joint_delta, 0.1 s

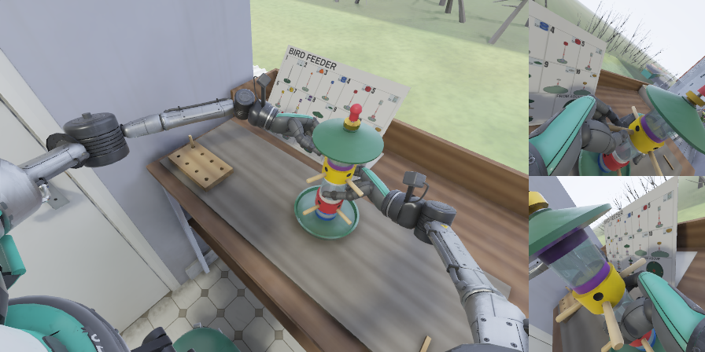R joints 94 20 -132 51 28 53 143, 584 -2 1075, -45 80 -39, 87 49 0, 43, tips 16 17 124, 23 72 125, 7 76 125, -10 43 56, -22 42 51. L joints 70 37 -70 64 137 -45 8, 612 55 1130, -27 -90 -34, -96 26 6, 0, tips 21 -40 124, 18 -61 125, 7 -44 72, -10 -40 66, -21 -39 60. Torso joints 363. Base. Camera 200 -159 1538, 48 47 -74, 69 -73 -1

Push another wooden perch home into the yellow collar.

R493485508484492500514486t504548480i498479494m499479493r500499501l501500500 L510498476512515517500501t498496499i500503499m500499503r500500500l500500500 T499 B500500500
